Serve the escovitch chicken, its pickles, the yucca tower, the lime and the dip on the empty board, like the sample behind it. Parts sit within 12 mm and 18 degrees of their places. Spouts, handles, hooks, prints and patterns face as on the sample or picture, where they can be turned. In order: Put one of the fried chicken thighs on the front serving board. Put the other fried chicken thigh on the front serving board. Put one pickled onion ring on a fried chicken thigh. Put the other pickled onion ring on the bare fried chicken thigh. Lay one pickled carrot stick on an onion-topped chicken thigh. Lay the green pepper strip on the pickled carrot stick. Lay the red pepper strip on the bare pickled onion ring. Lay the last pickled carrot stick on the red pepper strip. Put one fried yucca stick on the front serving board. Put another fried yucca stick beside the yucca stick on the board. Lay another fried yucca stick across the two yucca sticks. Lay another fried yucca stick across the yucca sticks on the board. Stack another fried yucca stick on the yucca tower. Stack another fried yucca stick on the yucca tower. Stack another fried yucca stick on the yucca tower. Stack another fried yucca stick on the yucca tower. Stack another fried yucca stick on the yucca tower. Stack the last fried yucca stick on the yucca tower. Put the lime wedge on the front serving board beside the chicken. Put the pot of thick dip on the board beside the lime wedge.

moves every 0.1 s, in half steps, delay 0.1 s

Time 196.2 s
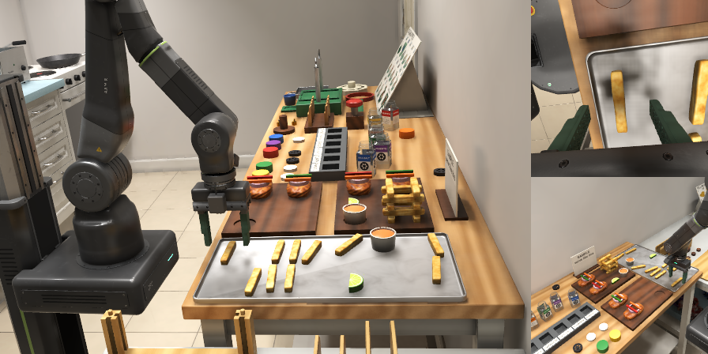C520 R468637532500600500598500482070e425500556

R499504502500500500460
R500504500
R500504500500500500460
R500506500500500500476
R497508501
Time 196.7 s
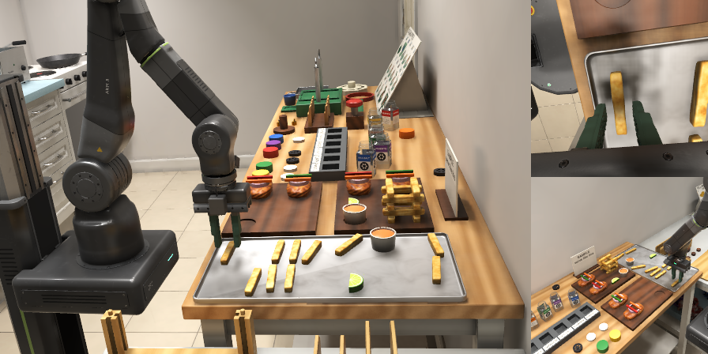C520 R468639532500600500598500482030e427500556

R498508499
R500508500
R500516500
R499524502
R500518500
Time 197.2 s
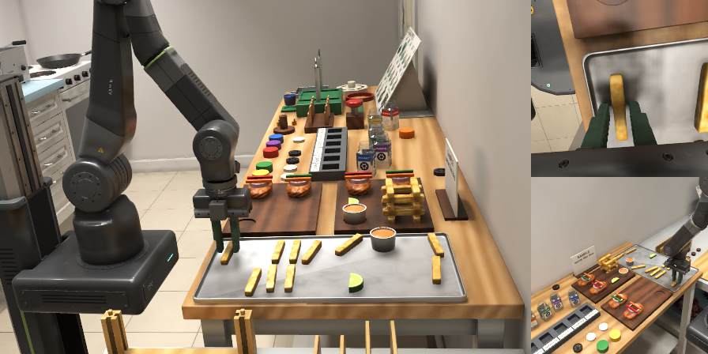C520 R468643532500600500598500482023e432502555

hold
R498498499
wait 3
R500500500500500500497
R500500500500500500496
hold
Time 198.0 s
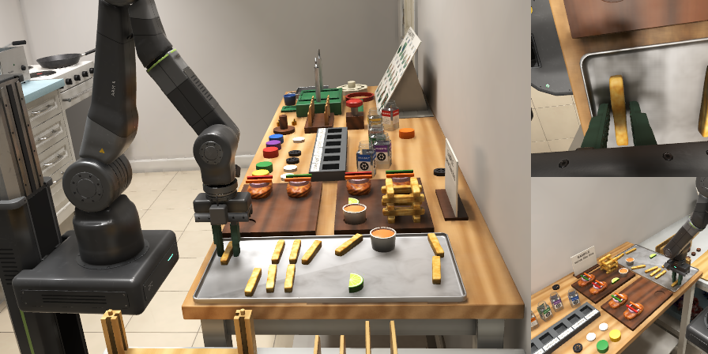C520 R468643532500600500598500482023e433502555

hold
R499498502500500500497
hold
R500500500500500500497
R498500499
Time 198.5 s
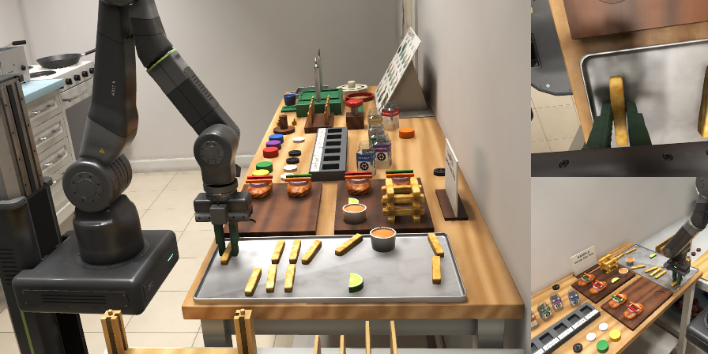C520 R468643533500600500598500482014e432502555

hold
hold
R500492500
R499478502
R510462514
R528452536500498500500
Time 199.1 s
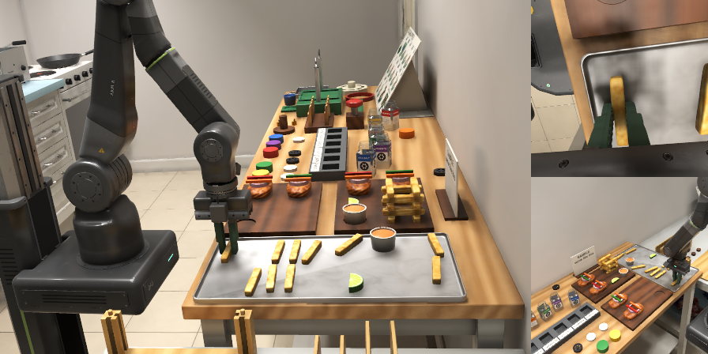C520 R468640533500600500598500482014e428500556

R544454559
R555468570500498500500
R559484576
R563494579500498500500
R561504577
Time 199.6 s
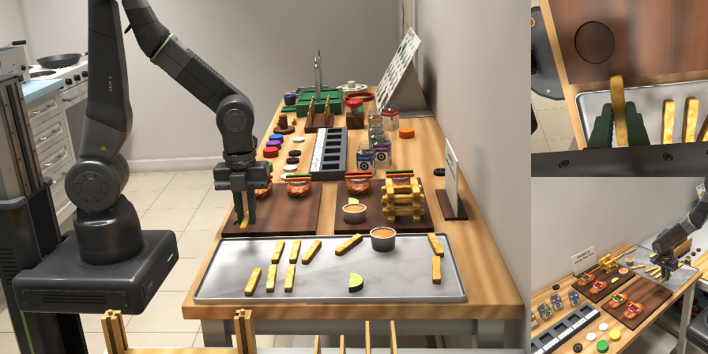C520 R481632550500600499599500484014e427500563

R558514574503498499500
R549524562503498499500
R536534545
R521534526500498500500
R508526509
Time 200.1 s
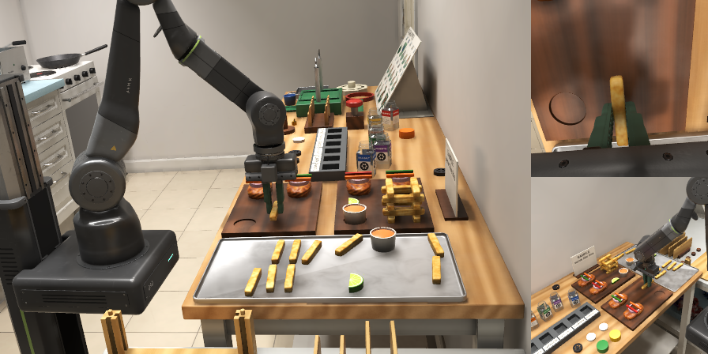C520 R494638566499600499599500486014e440505570

R500516500
hold
hold
R498500499501500498509
hold
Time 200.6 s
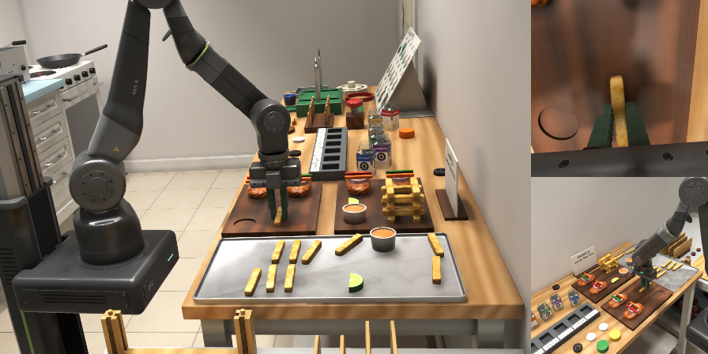C520 R495640566500600499599500486014e442506571

hold
hold
hold
R498500499
R498498499
R498484499
